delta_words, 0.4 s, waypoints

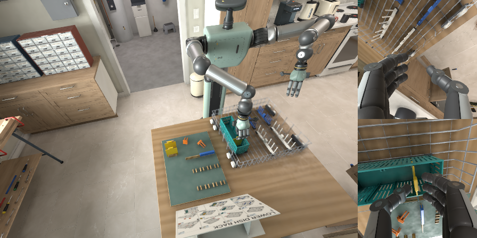R 308 869 599, 2 99 -13, 20 -13 -97, 21, tips 0 -21 145, 23 17 146, 0 18 147, -23 17 146. L 659 713 793, 2 96 -28, 60 21 77, 35, tips 0 27 145, 23 -26 146, 0 -26 146, -23 -26 147. Base. Camera 1014, -7 75 66, 100 10 0

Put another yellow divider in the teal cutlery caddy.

R up 27 tipaway 0 close 1t500501500i500501500m500501500r500500500 L right 0 tipaway 0 open 1t500500500i500500500m500500500r500500500 B500500500
